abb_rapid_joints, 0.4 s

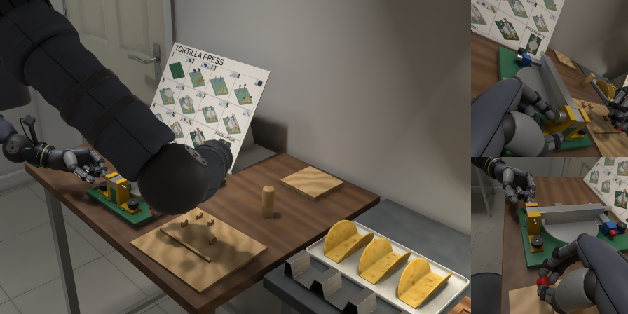R joints 21 56 -58 103 98 -48 -34, 326 -160 81, -42 24 -87, 48 88 0, 7, tips 15 35 124, 24 58 125, 6 57 125, -10 42 57, -22 41 51. L joints -2 50 -66 101 56 25 49, 302 68 75, 6 -95 -31, -100 -6 0, 9, tips 15 -29 124, 15 -64 126, 7 -43 74, -10 -40 66, -21 -39 60. Torso joints 920. Base. Camera -185 -988 699, 59 66 -46, 75 -66 0
T_ROB_R: MoveAbsJ [21.1,56.4,-58.0,103.2,97.6,-48.4,-34.1], vmax, fine, tool0;
T_ROB_R: g_MoveTo 7.3;
T_ROB_R: Set_thumb [14.8,34.9,124.1];
T_ROB_R: Set_index [24.1,57.8,125.5];
T_ROB_R: Set_middle [5.9,56.6,125.1];
T_ROB_R: Set_ring [-10.3,41.5,56.6];
T_ROB_R: Set_little [-21.7,41.4,51.3];
T_ROB_L: MoveAbsJ [-2.1,49.8,-66.4,101.4,56.1,24.8,48.7], vmax, fine, tool0;
T_ROB_L: g_MoveTo 9.5;
T_ROB_L: Set_thumb [14.9,-29.2,124.4];
T_ROB_L: Set_index [15.0,-64.2,125.8];
T_ROB_L: Set_middle [6.6,-43.1,74.1];
T_ROB_L: Set_ring [-9.7,-39.9,66.1];
T_ROB_L: Set_little [-21.2,-39.1,59.5];
Set_torso [920.2];
Set_base [0.0,0.0,0.0];

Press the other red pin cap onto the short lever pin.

T_ROB_R: MoveAbsJ [12.1,52.7,-52.8,99.0,112.3,-39.6,-27.4], vmax, fine, tool0;
T_ROB_R: g_MoveTo 0.0;
T_ROB_R: Set_thumb [16.8,48.9,120.1];
T_ROB_R: Set_index [22.3,49.9,122.6];
T_ROB_R: Set_middle [5.9,50.6,122.1];
T_ROB_R: Set_ring [-10.3,43.5,55.6];
T_ROB_R: Set_little [-21.3,41.2,51.5];
T_ROB_L: g_MoveTo 8.9;
T_ROB_L: Set_thumb [15.0,-29.6,124.8];
T_ROB_L: Set_index [14.3,-64.7,125.5];
T_ROB_L: Set_middle [6.6,-43.1,74.2];
T_ROB_L: Set_ring [-9.8,-39.9,66.0];
T_ROB_L: Set_little [-21.4,-39.5,59.2];
